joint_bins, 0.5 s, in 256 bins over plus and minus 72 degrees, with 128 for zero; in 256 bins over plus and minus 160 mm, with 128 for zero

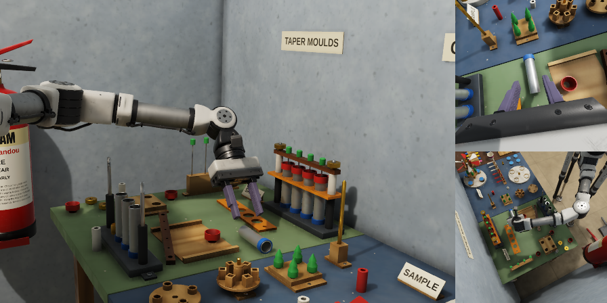R joints -23 88 98 74 49 74 -96, 753 -264 863, -38 -53 -76, -81 58 0, 46. Torso joints 622. Base. Camera -181 -710 1237, 86 46 -23, 48 -88 3

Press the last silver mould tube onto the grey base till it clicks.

127 126 127 126 125 130 131 106 128 128 128 128
